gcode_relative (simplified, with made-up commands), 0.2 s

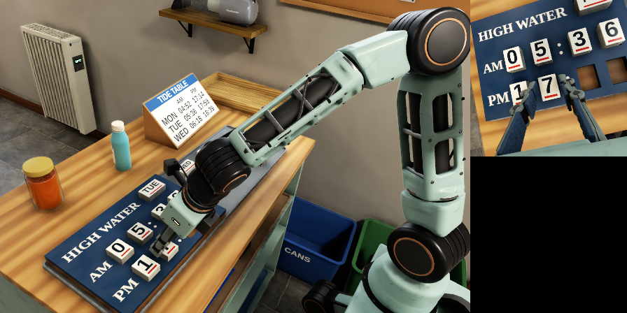R 461 248 70, 42 5 -90, 12 -99 -1, 40. Base. Camera 104 566 638, 45 -68 -58, -79 -60 9

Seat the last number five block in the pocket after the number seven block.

G91 G1 X5.0 Y-13.3 Z17.3
